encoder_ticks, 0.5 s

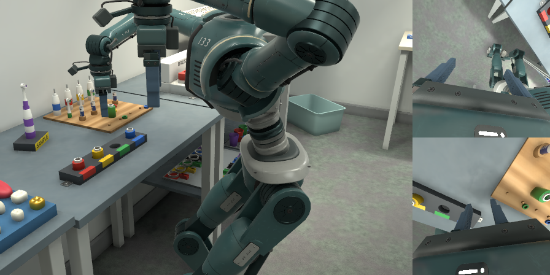R joints 104 51 -111 113 -85 77 48, 421 -213 894, 0 1 -100, 20 -98 -1, 41. L joints 31 122 4 126 136 -102 33, 233 345 1138, 0 0 -100, 0 -100 0, 110. Torso joints 345. Base. Camera 199 1117 1381, -7 -91 -40, -100 8 1
3237,2626,783,3329,1080,2925,2594,41,2405,3434,2098,3480,3593,892,2422,110,345,0,0,2048

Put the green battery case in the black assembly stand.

3274,2813,736,3280,1066,2953,2718,41,2404,3435,2099,3480,3594,892,2422,110,345,0,0,2048
